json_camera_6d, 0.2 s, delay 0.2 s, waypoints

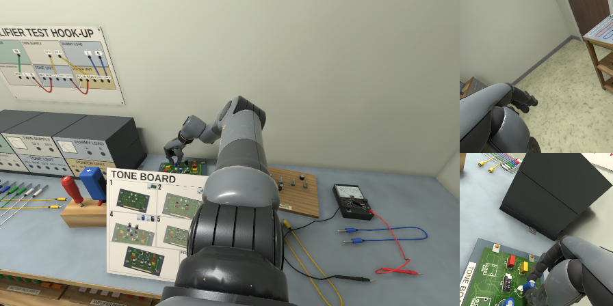R -243 40 905, 0 81 58, -93 -22 30, 0, tips 16 34 123, 24 56 125, 6 45 63, -13 42 56. L -531 338 -87, 0 81 58, 99 7 -10, 96, tips 17 13 122, 29 -106 123, 6 -107 125, -18 -107 121. Base. Head -83 35. Camera 608, 0 -81 -58
{"right": {"position": [-0.243, 0.040, 0.905], "rotation": [-0.371, 0.541, -0.755, -0.929, -0.220, 0.299], "gripper": 0.000, "thumb": [0.016, 0.034, 0.123], "index": [0.024, 0.056, 0.125], "middle": [0.006, 0.045, 0.063], "ring": [-0.013, 0.042, 0.056]}, "left": {"position": [-0.531, 0.338, -0.087], "rotation": [0.121, -0.576, 0.808, 0.993, 0.070, -0.098], "gripper": 0.096, "thumb": [0.017, 0.013, 0.122], "index": [0.029, -0.106, 0.123], "middle": [0.006, -0.107, 0.125], "ring": [-0.018, -0.107, 0.121]}, "base": [0.000, 0.000, 0.000], "head": [-1.450, 0.619]}

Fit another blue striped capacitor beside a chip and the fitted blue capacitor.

{"right": {"position": [-0.243, 0.046, 0.910], "rotation": [-0.370, 0.541, -0.755, -0.929, -0.220, 0.298], "gripper": 0.000, "thumb": [0.019, 0.044, 0.120], "index": [0.023, 0.045, 0.121], "middle": [0.006, 0.044, 0.064], "ring": [-0.013, 0.042, 0.057]}, "left": {"position": [-0.532, 0.338, -0.087], "rotation": [0.121, -0.576, 0.808, 0.993, 0.070, -0.098], "gripper": 0.096, "thumb": [0.017, 0.013, 0.122], "index": [0.029, -0.106, 0.123], "middle": [0.006, -0.107, 0.125], "ring": [-0.018, -0.107, 0.121]}, "base": [0.000, 0.000, 0.000], "head": [-1.432, 0.618]}
